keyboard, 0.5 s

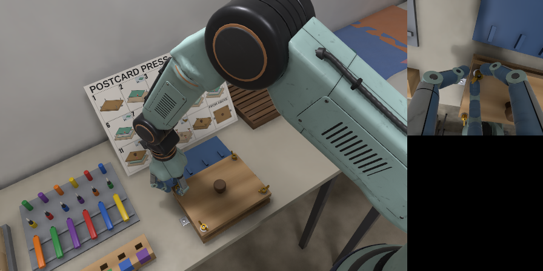R -137 708 449, 1 100 -1, 96 -1 27, 22, tips 0 -19 147, 19 7 147, -16 8 146. Base. Camera 1559, -6 75 66, 100 8 0

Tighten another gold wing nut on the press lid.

> d12 r24 s18 q25 z3 index 2 -15 2 middle -11 21 15
